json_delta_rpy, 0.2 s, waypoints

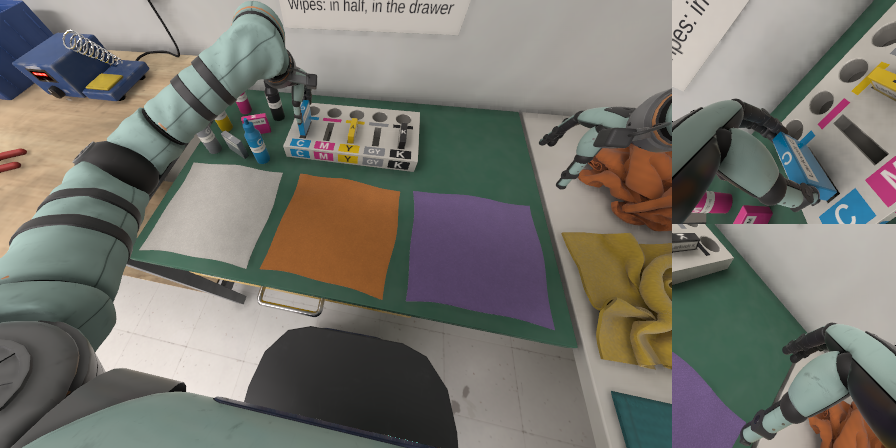R 520 -291 941, 0 0 -100, 100 0 0, 81, tips 13 -8 104, 18 86 105, 3 86 106. L 665 187 894, -1 0 -100, -100 3 1, 60, tips 13 -3 104, 17 -76 105, 4 -76 105. Base. Head 10 48. Camera 198 13 1240, 45 12 -89, 17 -98 -4

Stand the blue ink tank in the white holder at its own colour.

{"right": {"position": {"x": -0.4, "y": 0.3, "z": 0.3}, "thumb": {"thumb_x": 0.1, "thumb_y": -0.1, "thumb_z": 0.3}, "index": {"index_x": -0.1, "index_y": 0.1, "index_z": 0.4}, "middle": {"middle_x": 0.1, "middle_y": 0.2, "middle_z": 0.0}}, "left": {"position": {"x": 1.9, "y": 1.7, "z": -1.6}, "rotation": {"roll": -0.2, "pitch": -0.4, "yaw": 0.1}, "grip": 0.57, "thumb": {"thumb_x": 1.0, "thumb_y": -14.1, "thumb_z": 0.0}, "index": {"index_x": -0.7, "index_y": 9.2, "index_z": 0.1}, "middle": {"middle_x": 0.5, "middle_y": 5.1, "middle_z": -0.5}}}
